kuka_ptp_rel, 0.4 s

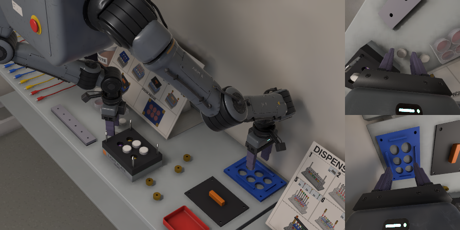R joints 32 30 -42 52 -61 -41 -12, 490 -329 84, 0 0 -100, -100 -2 0, 58. L joints -20 13 -32 95 2 -72 -18, 230 117 45, 1 0 -100, 77 64 1, 45. Torso joints 727. Base. Camera -609 -1149 1381, 51 58 -64, 77 -63 4

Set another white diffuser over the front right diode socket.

L: PTP_REL {A1 1.37, A2 -1.39, A3 0.43, A4 -5.02, A5 -0.71, A6 2.51, A7 -0.13}
